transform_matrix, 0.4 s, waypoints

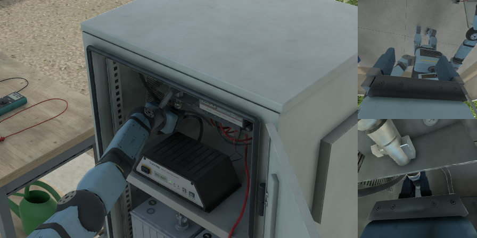R 970 18 107, 91 13 -39, 7 -98 -16, 14. L 455 237 568, 0 0 -100, 0 -100 0, 94. Camera -56 -971 1020, 61 58 -55, 68 -73 -3
right matrix: 0.402 0.070 0.913 0.970 -0.120 -0.984 0.128 0.018 0.908 -0.161 -0.387 0.107; gripper: 0.014
left matrix: 1.000 0.000 -0.002 0.455 0.000 -1.000 0.000 0.237 -0.002 0.000 -1.000 0.568; gripper: 0.094

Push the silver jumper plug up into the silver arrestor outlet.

right matrix: 0.304 0.100 0.947 0.975 0.033 -0.995 0.094 0.010 0.952 0.002 -0.306 0.115; gripper: 0.000
left matrix: 1.000 0.000 0.000 0.453 0.000 -1.000 0.000 0.238 0.000 0.000 -1.000 0.569
